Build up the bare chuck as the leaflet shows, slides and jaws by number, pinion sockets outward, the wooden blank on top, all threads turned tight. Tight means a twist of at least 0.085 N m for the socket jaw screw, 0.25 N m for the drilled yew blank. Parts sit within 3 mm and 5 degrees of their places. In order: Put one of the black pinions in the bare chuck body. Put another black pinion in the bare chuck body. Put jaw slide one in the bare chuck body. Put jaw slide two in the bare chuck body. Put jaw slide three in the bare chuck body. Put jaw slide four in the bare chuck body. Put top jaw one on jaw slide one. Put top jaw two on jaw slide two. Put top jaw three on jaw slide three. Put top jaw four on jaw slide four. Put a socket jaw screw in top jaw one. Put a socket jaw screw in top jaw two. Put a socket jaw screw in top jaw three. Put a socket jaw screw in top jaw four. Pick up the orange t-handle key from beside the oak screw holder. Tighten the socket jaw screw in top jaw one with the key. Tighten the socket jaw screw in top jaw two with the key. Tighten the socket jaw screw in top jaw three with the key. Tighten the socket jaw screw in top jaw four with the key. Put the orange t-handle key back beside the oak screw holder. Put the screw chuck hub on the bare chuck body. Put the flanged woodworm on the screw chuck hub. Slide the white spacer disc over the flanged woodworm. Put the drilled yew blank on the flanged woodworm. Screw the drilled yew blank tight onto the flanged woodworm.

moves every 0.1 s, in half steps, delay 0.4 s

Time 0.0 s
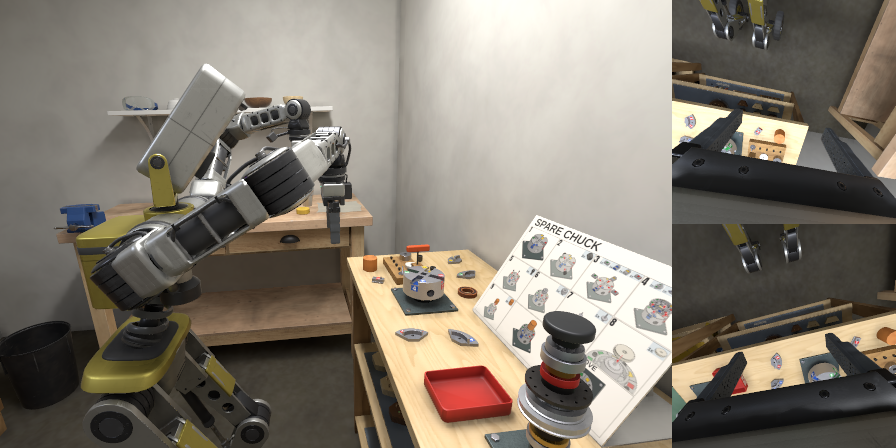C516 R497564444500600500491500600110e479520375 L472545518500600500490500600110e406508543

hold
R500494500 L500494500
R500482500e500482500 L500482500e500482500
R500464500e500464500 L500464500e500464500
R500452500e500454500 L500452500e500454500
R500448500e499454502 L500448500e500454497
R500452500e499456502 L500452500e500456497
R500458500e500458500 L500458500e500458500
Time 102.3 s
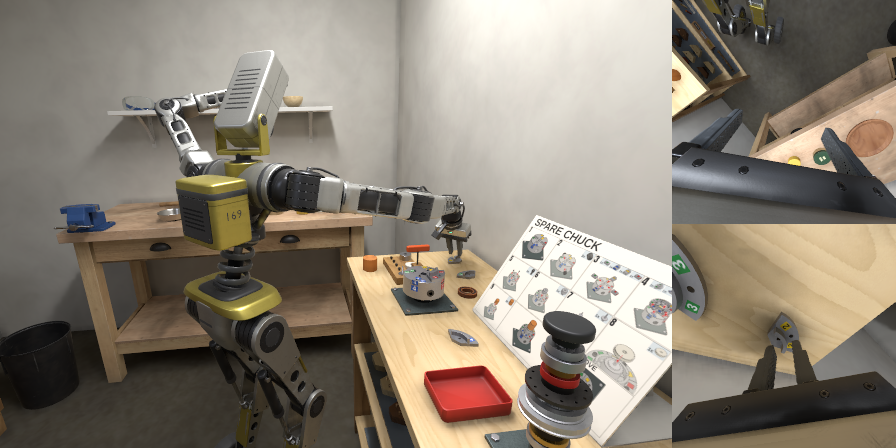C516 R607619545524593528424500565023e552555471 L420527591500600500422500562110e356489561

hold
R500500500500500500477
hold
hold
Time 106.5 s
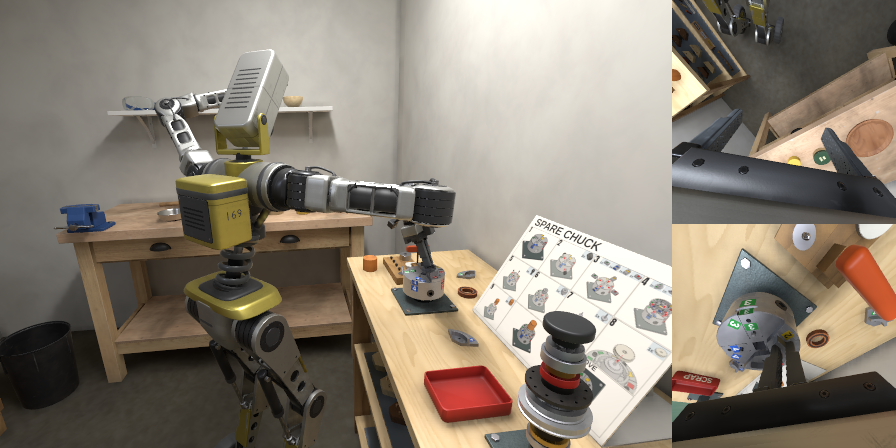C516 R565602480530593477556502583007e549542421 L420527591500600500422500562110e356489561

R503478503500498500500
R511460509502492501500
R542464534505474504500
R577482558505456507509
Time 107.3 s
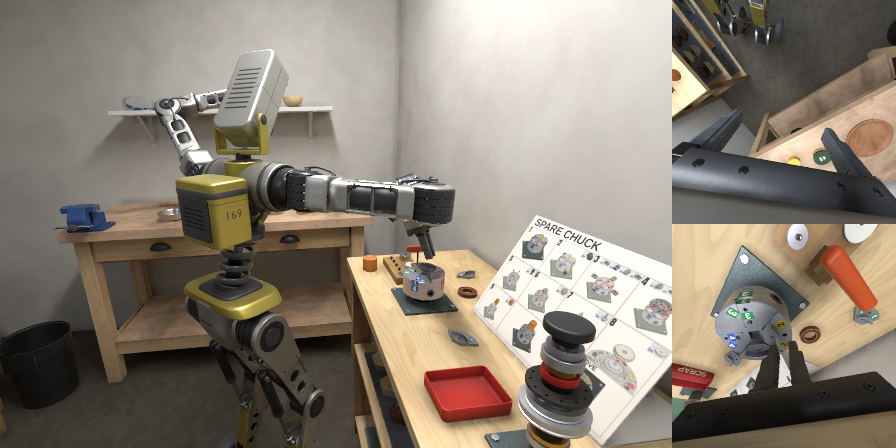C516 R569596483530593481549502587014e549541422 L420527591500600500422500562110e356489561

R587526567502446510500
R574548558502450507500
R551572541500458506500
R529584525500468506500
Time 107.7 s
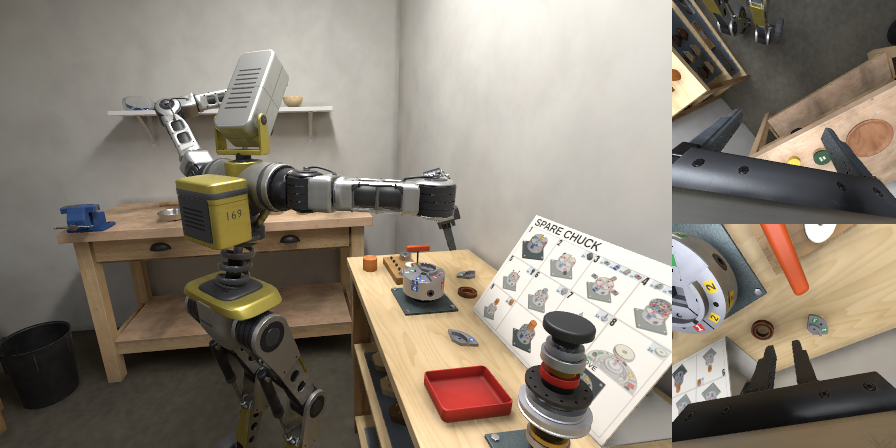C516 R592595501528596496507502600023e554541437 L420527591500600500422500562110e356489561

R512580510500478503500
R505564504500486500500
R500536500500492500500e499506504
hold
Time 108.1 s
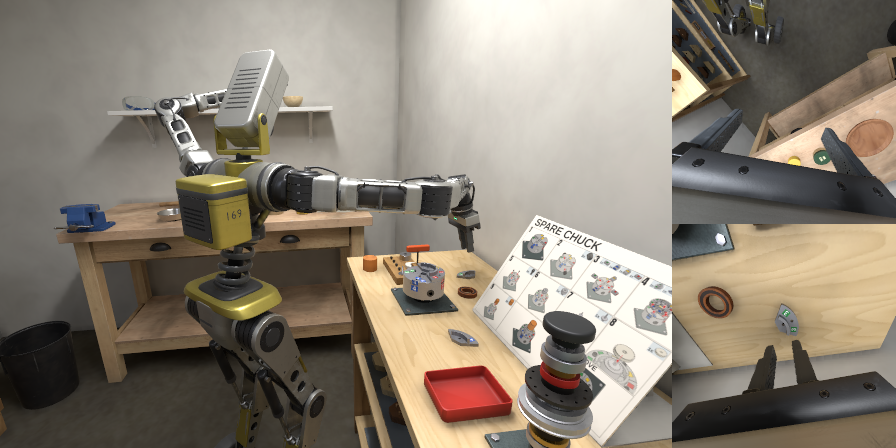C516 R605604511522597505477501597023e555545447 L420527591500600500422500562110e356489561

hold
hold
R500512500500498500500
R500522500500496500500
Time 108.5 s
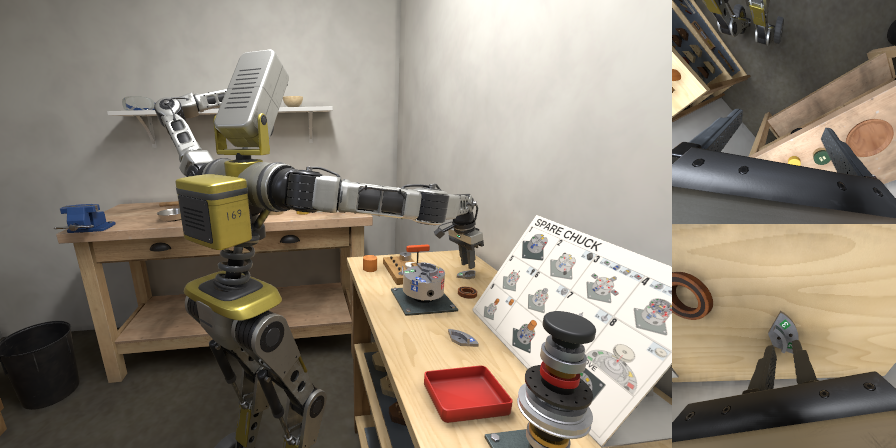C516 R607617512519598507465500594023e555549451 L420526591500600500422500562110e356489561

R500530500500496500500
R500528500
R500518500
hold
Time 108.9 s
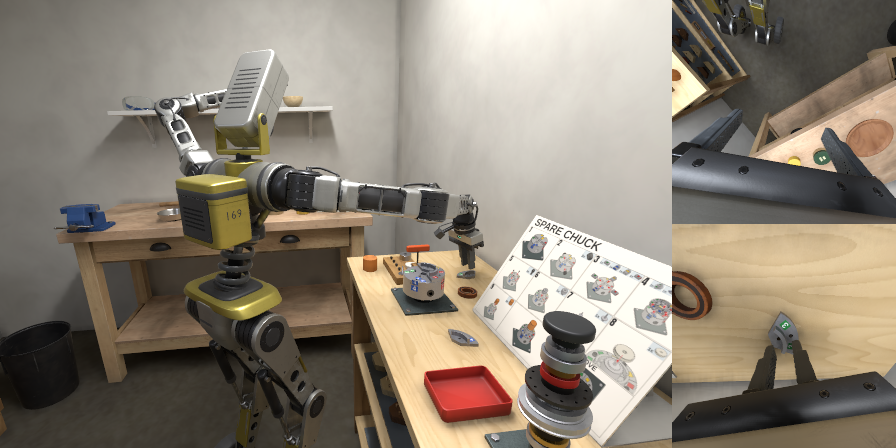C516 R607618512520598507465500594023e555549451 L420527591500600500422500562110e356489561

R500500500
hold
R500500500500500500477
hold
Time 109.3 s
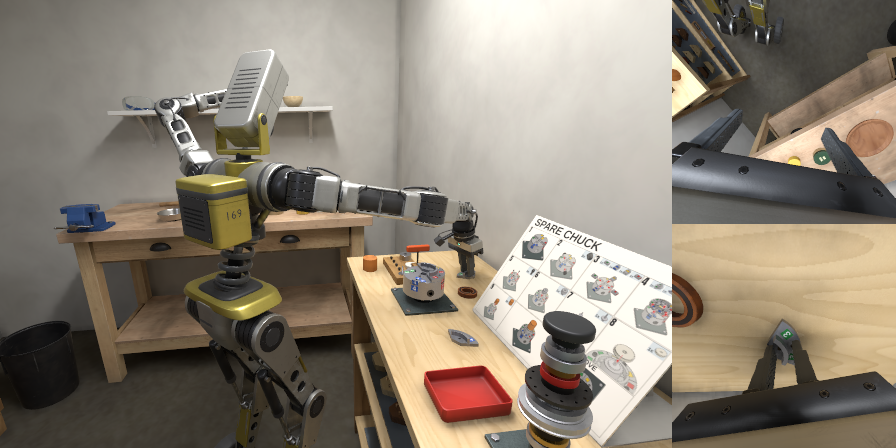C516 R607623512519598508463500593023e555552452 L420527591500600500422500562110e356489561

hold
hold
R500496500
R500476500500498500500
R500448500
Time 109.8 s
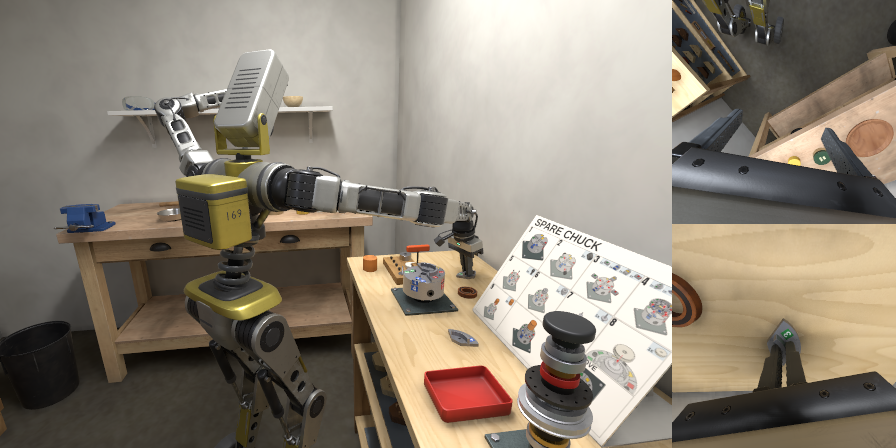C516 R607623512519598508463500593007e555552452 L420527591500600500422500562110e356489561

R500420500500496500500
R497402500500492500500
R487396494500488500500
R470404482500486500500
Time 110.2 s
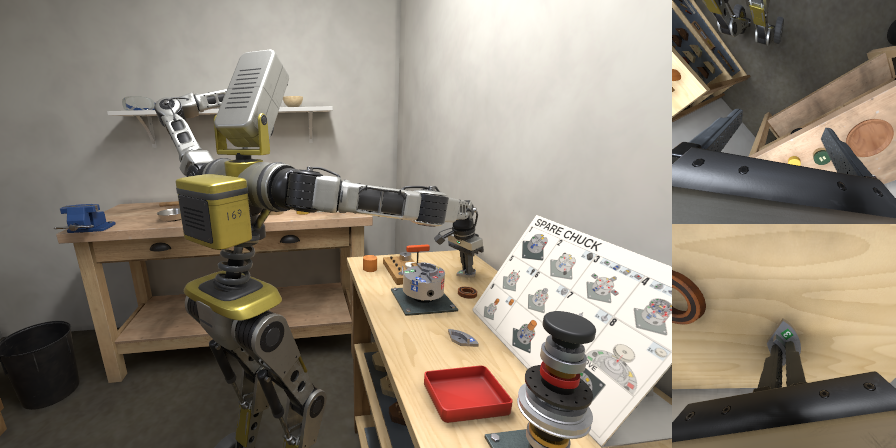C516 R607620512519598508462500593007e555551451 L420527591500600500422500562110e356489561

R446426464500482500500e494470434
R425452452500480500500e485478416
R409476443499478502500e477488407
R403494441500478503500
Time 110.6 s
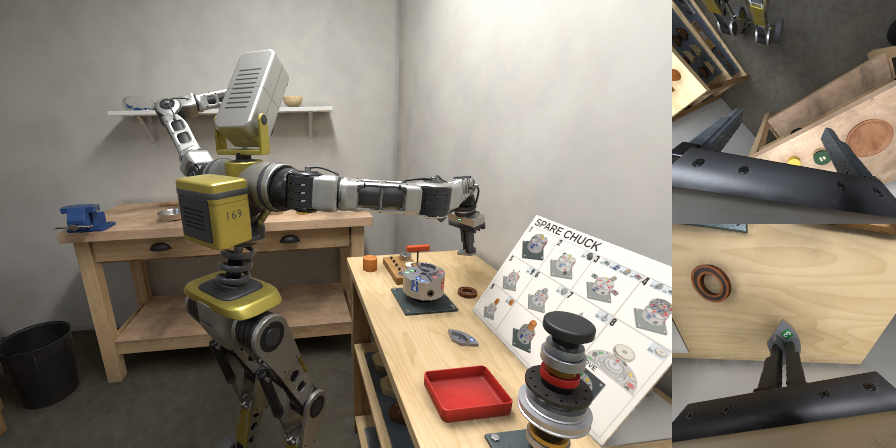C516 R605600512519598509456500590007e555545447 L420527591500600500422500562110e356489561

R402500439500478503500
R402502439499478502500
R402502439499478502500
R402504439499478502500
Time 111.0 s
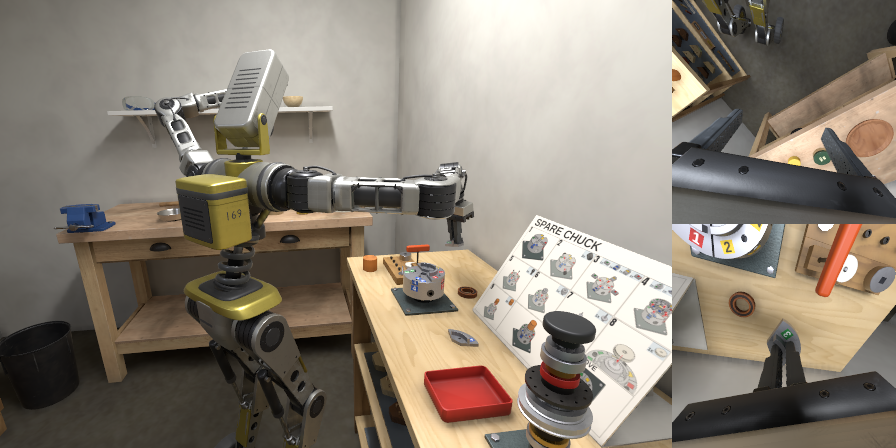C516 R589591501518598512443501582007e553540430 L420527591500600500422500562110e356489561

R408504442500478503500
R417508447500480503500
R443522465502486501500
R472532484500490500500
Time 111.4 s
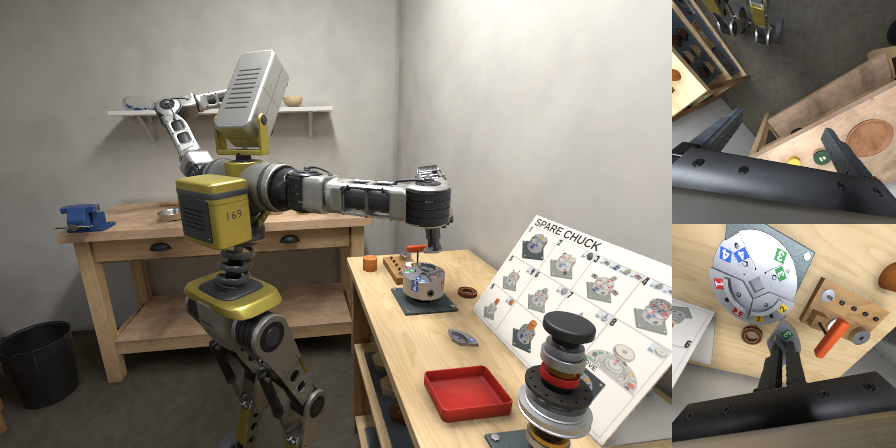C516 R568591488516598514431501572007e544539412 L420527591500600500422500562110e356489561

R491524495
hold
hold
hold
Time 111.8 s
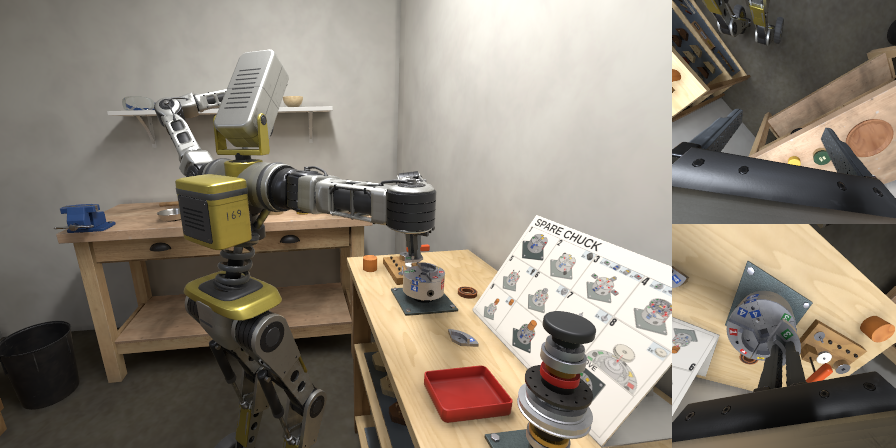C516 R553595479514598517422500562007e533537399 L420526591500600500422500562110e356489561

R500510503500498500500
R499522502500494500500
R500522500
R501514498
R500512500
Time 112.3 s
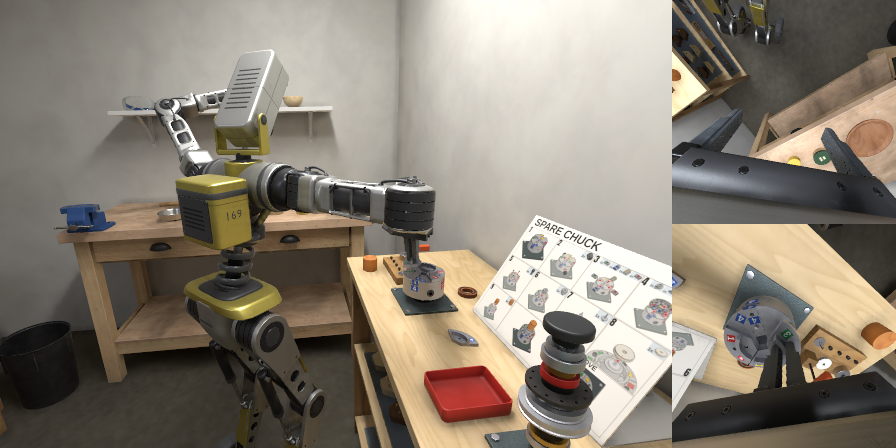C516 R553596478513598516421500562007e533537399 L420527591500600500422500562110e356489561

R500512500
R500508500
hold
hold
